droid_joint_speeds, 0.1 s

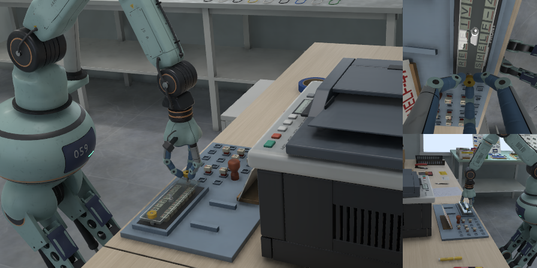R joints 6 33 113 2 26 -164, 426 -48 75, -2 0 -100, -91 41 2, 18, tips 0 -17 147, 14 8 146, -16 9 146. Torso joints 272. Base. Camera 1126 -1231 811, -44 80 -42, 89 44 -9

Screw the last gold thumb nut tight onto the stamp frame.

[0.07, 0.01, 0.06, 0.28, -0.11, -0.33, 0.98, 0.000, 0.000, 0.000, 0.000, 0.000, 0.000, 0.000, 0.000, 0.000, 0.000, 0.000, 0.000, 0.00]
